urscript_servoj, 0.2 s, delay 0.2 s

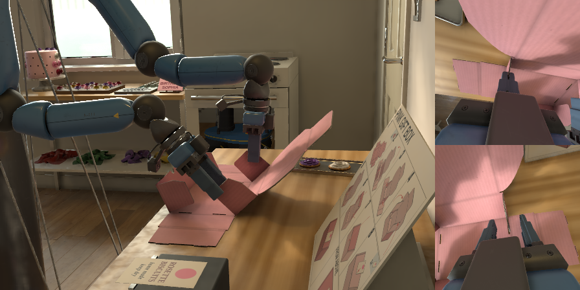R joints -9 -6 101 -7 -54 11, 540 -161 67, 66 1 -75, 1 -100 -1, 52. L joints -16 31 62 1 -97 17, 578 67 73, -8 0 -100, 1 -100 0, 2. Torso joints 709. Base. Camera 807 -1195 435, -24 94 -25, 97 24 -4
servoj([-0.1648, -0.1097, 1.7567, -0.1176, -0.9348, 0.1872]) # right
rq_move(114) # right
servoj([-0.2809, 0.5356, 1.0776, 0.0221, -1.6867, 0.2963]) # left
rq_move(249) # left
set_torso([0.709])
set_base([0.000, 0.000, 0.0000])

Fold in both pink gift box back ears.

servoj([-0.1667, -0.1658, 1.8257, -0.0947, -1.0601, 0.1744]) # right
rq_move(103) # right
servoj([-0.3192, 0.3349, 1.3753, -0.0436, -1.5688, 0.3307]) # left
rq_move(247) # left
set_base([0.000, 0.000, -0.0001])
